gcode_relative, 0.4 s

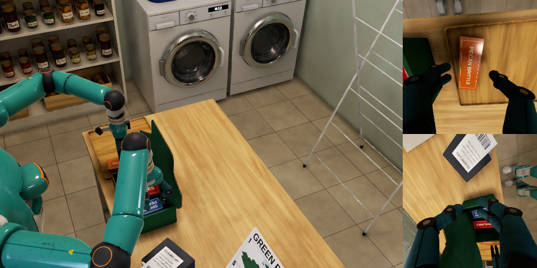R 462 -195 1075, 13 -1 -99, -95 28 -13, 25, tips 0 -22 145, 12 21 146, -12 20 146. L 467 214 931, 0 0 -100, 12 99 0, 70, tips 0 45 146, 12 -43 147, -12 -43 147. Base. Camera 249 -999 2044, 31 69 -65, 91 -41 0

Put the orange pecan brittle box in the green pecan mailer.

T1 G91 G1 X0.0 Y0.0 Z0.0 A0.0 B0.0 C0.0 S25.8
T2 G91 G1 X8.2 Y2.7 Z-41.1 A0.0 B0.2 C-2.4 S70.5
